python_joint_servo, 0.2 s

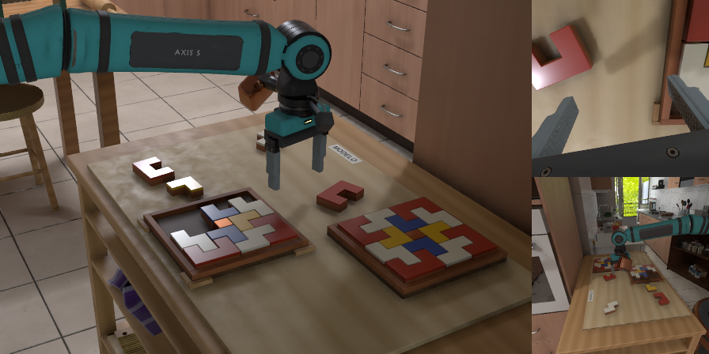R joints -11 23 76 0 82 -112, 870 155 73, -1 0 -100, -85 -53 1, 93. Camera 639 -1027 704, 13 87 -47, 99 -15 0
arm.servo_j([-0.189, 0.399, 1.324, 0.002, 1.423, -1.946])
arm.gripper.move(0.093)

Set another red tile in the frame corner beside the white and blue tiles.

arm.servo_j([-0.188, 0.500, 1.183, -0.002, 1.456, -2.060])
